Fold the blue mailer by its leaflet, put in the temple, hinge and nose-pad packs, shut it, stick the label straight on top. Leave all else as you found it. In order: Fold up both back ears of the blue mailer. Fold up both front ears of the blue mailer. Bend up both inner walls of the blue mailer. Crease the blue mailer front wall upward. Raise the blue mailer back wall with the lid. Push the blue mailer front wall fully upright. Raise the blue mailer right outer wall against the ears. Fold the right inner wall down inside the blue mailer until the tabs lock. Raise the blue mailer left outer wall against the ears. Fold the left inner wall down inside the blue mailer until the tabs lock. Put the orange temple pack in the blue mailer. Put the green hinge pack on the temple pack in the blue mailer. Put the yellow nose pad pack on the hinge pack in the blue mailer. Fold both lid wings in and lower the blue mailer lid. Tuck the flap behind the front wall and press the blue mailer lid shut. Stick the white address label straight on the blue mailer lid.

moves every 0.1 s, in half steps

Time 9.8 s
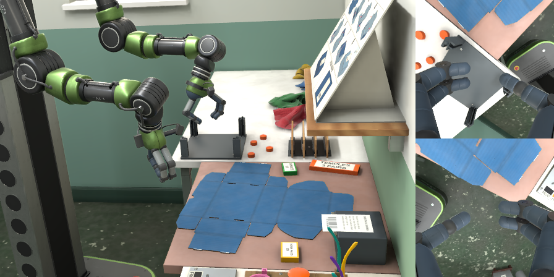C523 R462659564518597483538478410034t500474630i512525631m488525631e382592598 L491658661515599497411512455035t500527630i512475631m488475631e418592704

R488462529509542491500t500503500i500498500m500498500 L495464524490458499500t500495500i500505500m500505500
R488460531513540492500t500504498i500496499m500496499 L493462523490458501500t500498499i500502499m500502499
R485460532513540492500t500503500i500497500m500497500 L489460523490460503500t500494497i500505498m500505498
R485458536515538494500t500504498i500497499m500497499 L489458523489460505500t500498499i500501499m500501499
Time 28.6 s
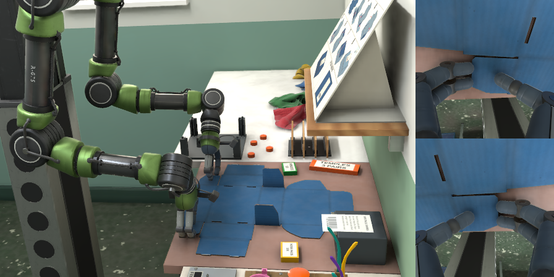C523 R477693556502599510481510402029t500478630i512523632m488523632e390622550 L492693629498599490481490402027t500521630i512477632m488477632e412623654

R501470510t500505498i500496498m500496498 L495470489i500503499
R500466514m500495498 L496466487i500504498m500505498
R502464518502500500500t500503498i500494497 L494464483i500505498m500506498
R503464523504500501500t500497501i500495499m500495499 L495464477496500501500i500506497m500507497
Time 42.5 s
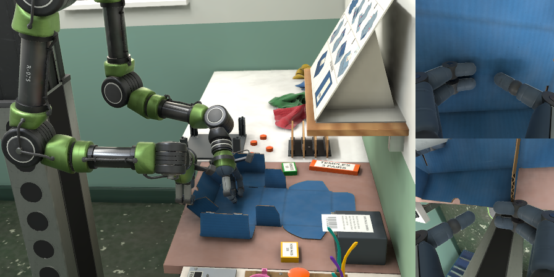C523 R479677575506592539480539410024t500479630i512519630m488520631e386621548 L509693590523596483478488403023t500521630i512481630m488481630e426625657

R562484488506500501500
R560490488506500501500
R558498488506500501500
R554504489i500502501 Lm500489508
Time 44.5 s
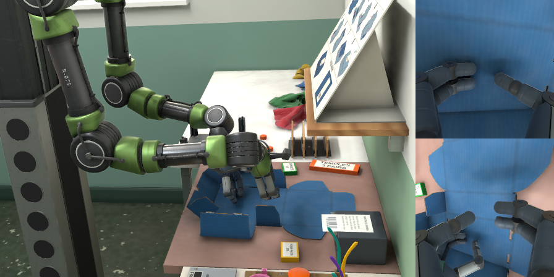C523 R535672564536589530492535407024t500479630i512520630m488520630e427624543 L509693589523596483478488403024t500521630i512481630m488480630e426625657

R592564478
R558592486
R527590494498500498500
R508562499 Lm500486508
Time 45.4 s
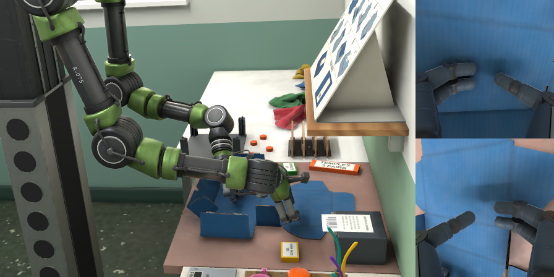C523 R545687561539588529493534406024t500479630i512520630m488520630e440622541 L509693589523596483478488403024t500521630i512481630m488480630e426625657

R481516504
R477516505
R481508504 Lm500486508
R485496504500500498500
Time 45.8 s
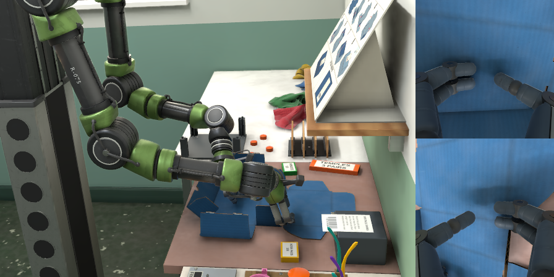C523 R542689562539588529493534406024t500479630i512520630m488520630e438622541 L509693589523596483478488403024t500521630i512481630m488480630e426625657

R490484503501500496500
R487476504501500494500
R483470504501500492500m500499500
R479468505499500492500
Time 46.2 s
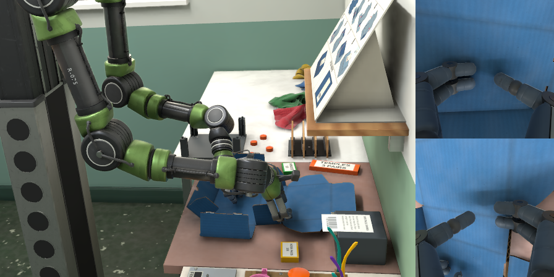C523 R540685562542586529495534406025t500479630i512520630m488521631e434623542 L509693589523596483478488403024t500521630i512481630m488480630e426625657

R475466507499500492500
R467466508499500492500 Lm500485508
R460466509501500490500m500498499
R452468510501500490500
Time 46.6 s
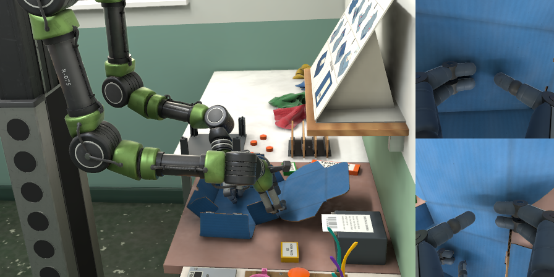C523 R536679563547584529497534406025t500479630i512520630m488521631e427625543 L509693589522596483478488403024t500521630i512481630m488480630e426625657

R448470511501500490500m500497499
R442476514499500490500
R440482514500500488500m500498499
R437490516500500488500
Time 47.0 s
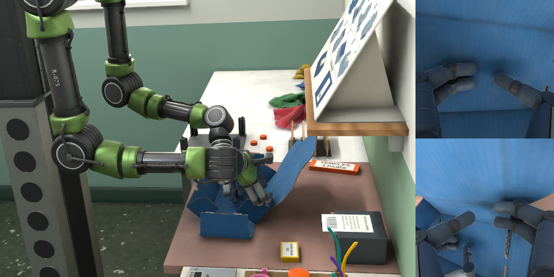C523 R527674565552580529501533406023t500479630i512520630m488519630e416625544 L509693589523596483478488403024t500521630i512481630m488480630e426625657

R440496514501500490500
R444504512501500490500
R450508511501500492500m500501500
R460512509501500492500
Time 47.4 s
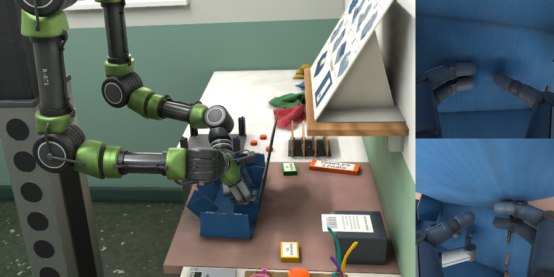C523 R519674567556577529503533406023t500479630i512520630m488518629e404625546 L509693589523596483478488403024t500521630i512481630m488480630e426625657

R469512508501500494500m500502501
R479512505
Rm500503502 L499512504
L497482508496502497500
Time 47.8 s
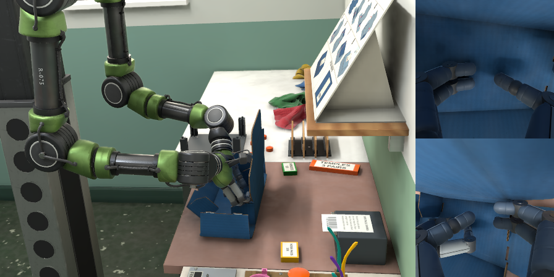C523 R515675568558576529504533406023t500479630i512520630m488518629e400624547 L509693589523596483478488403024t500521630i512481630m488480631e426625657

Rm500503502 L494446515495504493500
Rm500504502 L486412526489506488500
L481394536484506484500m500502498
Rm500505503 L471392549478508483500m500511494
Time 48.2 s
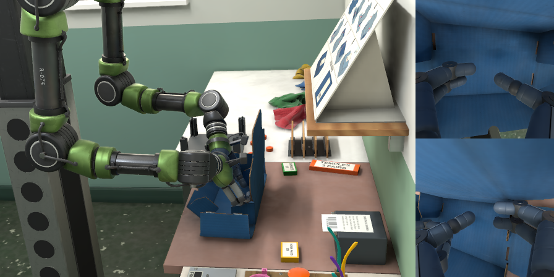C523 R516675568558576529504533406023t500479630i512520630m488518629e399624547 L507679594528593476474483405029t500521630i512481630m488469637e420624660

Rm500505503 L466402560474508482500m500512493
Rm500505503 L452428572472510486500m500508495
Rm500505503 L445456577473510490500m500504498
L456480559m500502499
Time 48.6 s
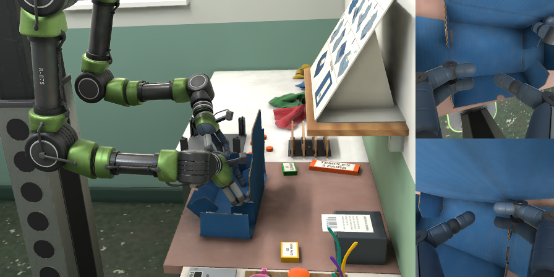C523 R515675568558576529504533406024t500479630i512520630m488519631e399624547 L499668605533586461467471410024t500521630i512480630m488479631e404621660

L476492531490504499500
hold
hold
hold
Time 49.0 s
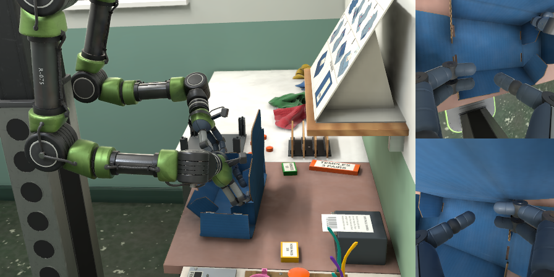C523 R515675568558576529504533406024t500479630i512520630m488520631e399624547 L498667607533584458466469411024t500521630i512480630m488480631e400620658

Rm500505502
R500506502502500498500 L500508500
L500524500
L500532500
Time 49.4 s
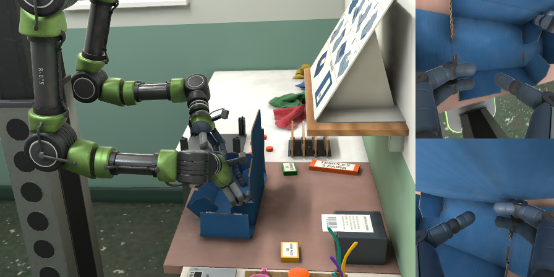C523 R515675568559576529504533406024t500479630i512520630m488520631e399624547 L498669607533585458466469411024t500521630i512480630m488480631e400620658

L502532500
L504524499
Rm500504501 L506514499500498502500
Rm500503501 L512506498499494508500
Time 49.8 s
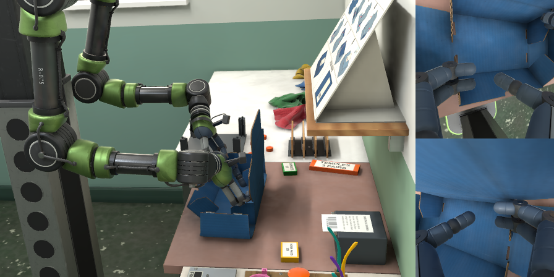C523 R515675568559576529504533406024t500479630i512520630m488521631e399624547 L498673607533585458467469411023t500521630i512480630m488481629e401620658

L523506495500490514500m500499501
L533508492499488520500
L542510492499484524500m500497502
L543512494498482528500
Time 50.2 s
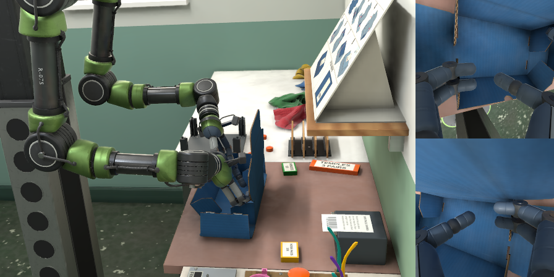C523 R515675568559576529504533406024t500479630i512520630m488520630e399624547 L504673606526588460477466409023t500521630i512480630m488482629e407622657

L543516494498482528500m500496503
L541520494498482528500
R500506500 L539522493500482526500m500495503
L535524495501482524500m500495503
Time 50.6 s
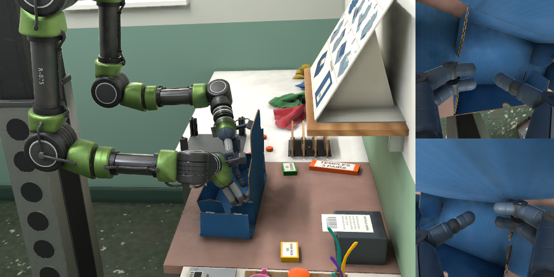C523 R515675568559576529504533406024t500479630i512520630m488520630e399624547 L511676605516591463492464407023t500521630i512480630m488482630e417624656

Rm500502502 L529524494501484522500
L523522497502486518500m500495503
L514520498500490514500
Rm500503503 L508516499m500495503
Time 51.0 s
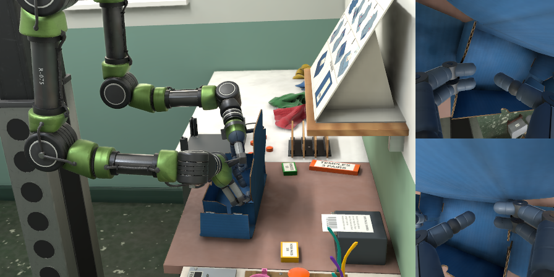C523 R515675568559576529504533406024t500479630i512520630m488519630e399624547 L515678605510593465503464407023t500521630i512480630m488481631e424625655

Rm500504503 L502514500499496504500
L498512500m500495502
hold
R500500500 Lm500494502
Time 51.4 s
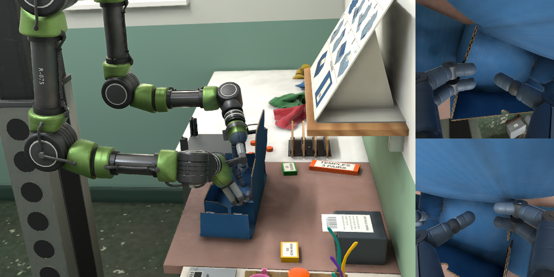C523 R515675568559576529504533406024t500479630i512520630m488519631e399624547 L516679605509593465504465406023t500521630i512481630m488481631e425625655

R500486500m500505502
R494462503501500504500
R485430510501502508500 Li500499501
R480424511501502510500m500498499 Li500498502
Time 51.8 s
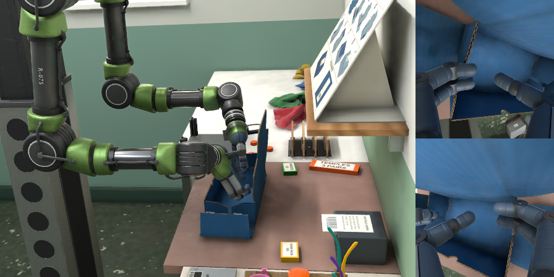C523 R514668568556577529502534406026t500479630i512520630m488523633e398624547 L516679605509593465504465406023t500521630i512482629m488480631e425625655

R485446510m500497498 Li500497502
hold
Li500496502
hold
hold
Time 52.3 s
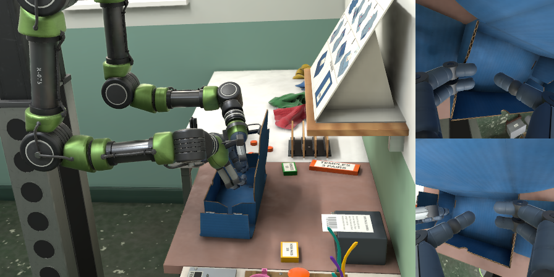C523 R513663569555579529501534406024t500479630i512520630m488521631e397624547 L516679605509593466504465406024t500521630i512481630m488480631e425625655

Li500496503
Li500496503
R497498495502500502500t500495500i500505500m500505500
R489498474507498507500t500487502i500513502m500513502 Li500495503
R480496451513496512500t500479513i500521514m500521513 Lm500496503
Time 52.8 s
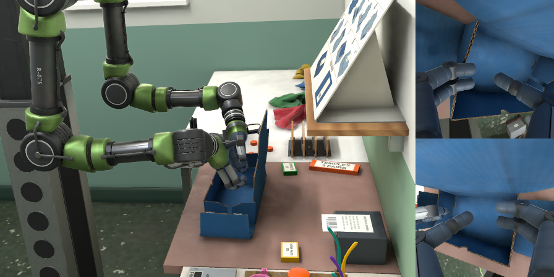C523 R512663568554579530501535406033t500474630i512524631m488525631e397624547 L515679605509593466504465406024t500521630i512481630m488480631e425625655

R475496434516496516500t500483514i500519515m500519515
R474496428518496519500
R472496425518496519500t500494505i500506505m500505505 Lm500497502
R472496425518496519500
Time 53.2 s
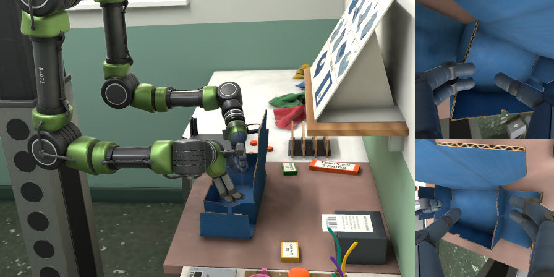C523 R508663557545580539499544410070t500456644i512544646m488544646e402624549 L515679605509593466504465406024t500521630i512480631m488480631e425625655

R473500430520494519500i500501501
R477506434519494521500
R482518443519494521500 Lm500497501
R486532454519496521500
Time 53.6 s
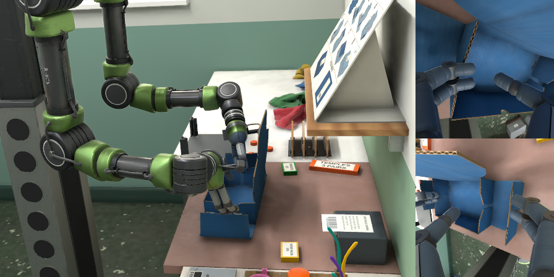C523 R504663546535579550497554416074t500454645i512545647m488545647e410625548 L515679605509593466504465406024t500521630i512480631m488480631e425625655

R492548467519496521500
R499560478519496521500
R502568486519494521500
R505566491518494519500
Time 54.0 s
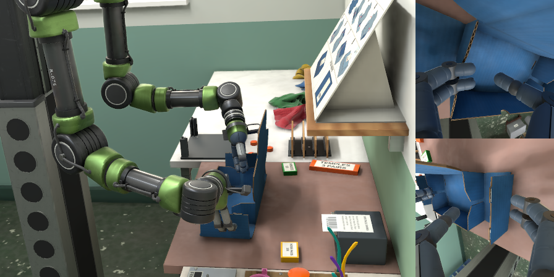C523 R503673541524576560492563423074t500454645i512545647m488545647e418625542 L515679605510593466504465406024t500521630i512480631m488480631e425625655

R503546494512496514500
hold
hold
hold
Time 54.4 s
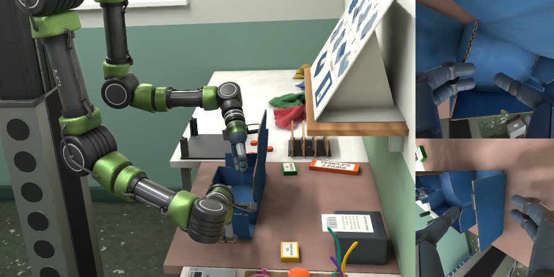C523 R503678540519574565489567426074t500454645i512545647m488545647e423625539 L515679605510593466504465406024t500521630i512480631m488480631e425625655

hold
R501520510 L494510501497500504500
R504538519 L496510501497500506500i500497503
R504538527 L496510501499500506500m500496502
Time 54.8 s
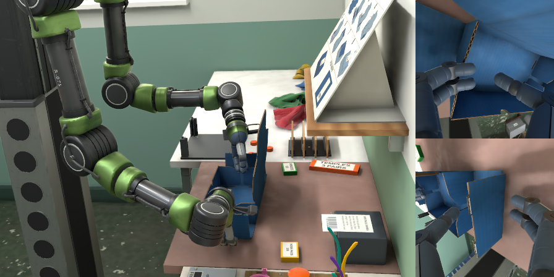C523 R504682542518574564489567426074t500454645i512545647m488545647e423625539 L515679605508594466504465406024t500521630i512480631m488481631e425625655

R504524529 L496512501499500506500
R503508523 L496512499499500506500
R502500518 L496512499499500506500
R502492512 Li500495503
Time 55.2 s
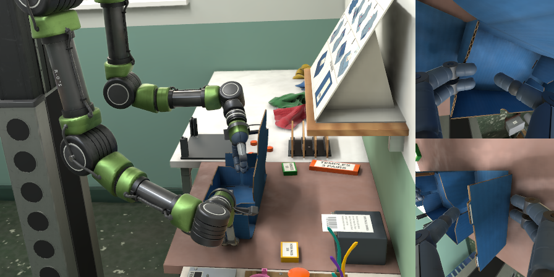C523 R504684546518574564489567426074t500454645i512545647m488545647e423625539 L515679605506594466505466406023t500521630i512481630m488480631e427625655

R503482510498500500500 L496512501497500504500m500495501
R502472512496500497500
R500464516497500495500
R499460522496500487500 Li500494503
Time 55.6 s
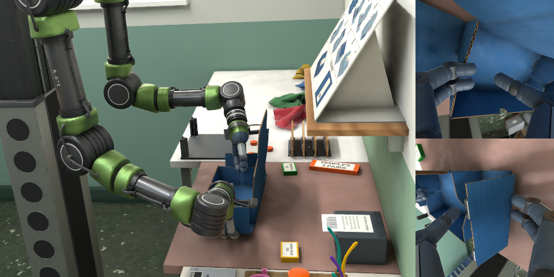C523 R505679548520575563490565425075t500454645i512546647m488546647e421625541 L515679605505594466506466406024t500521630i512481630m488479630e427625654

R496460528493500481500 Lm500497502
R495462536492502471500i500498500
R496466542490502466500i500497500 Li500494503
R497474548491500464500i500496500m500497500 Lm500498502
